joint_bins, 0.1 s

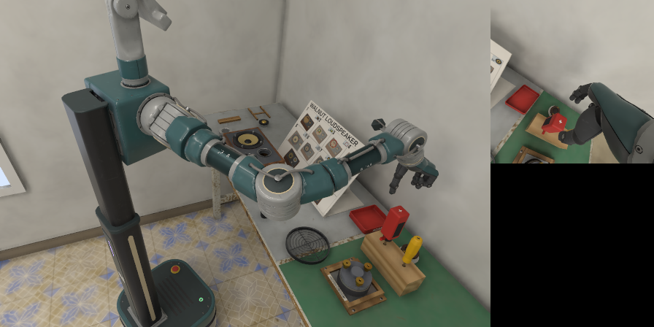R joints 41 86 -25 71 79 -67 4, 490 -649 309, 0 0 -100, 93 -37 0, 70, tips 15 5 125, 23 89 126, 6 89 125, -10 40 66, -21 39 60. Torso joints 770. Base. Camera -307 -814 898, 55 56 -62, 73 -68 3

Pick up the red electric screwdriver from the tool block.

128 128 128 128 128 128 128 184 128 128 128 128 128 128 128 128 128 128 128 128 128 128 128 128 124 122 129
